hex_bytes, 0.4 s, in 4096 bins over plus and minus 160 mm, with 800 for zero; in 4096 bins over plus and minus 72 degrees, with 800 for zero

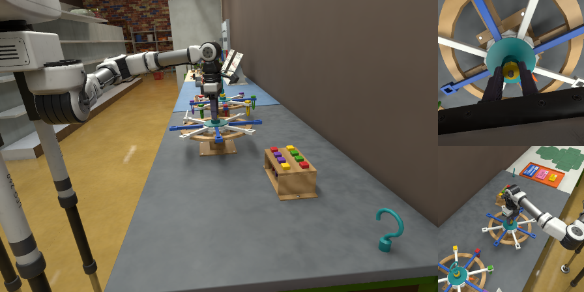R -31 263 1008, 0 100 0, -16 0 -99, 27. Base. Camera 402, -2 36 93, 100 6 0

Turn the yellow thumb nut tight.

8018028048007FCD83FFF800800800
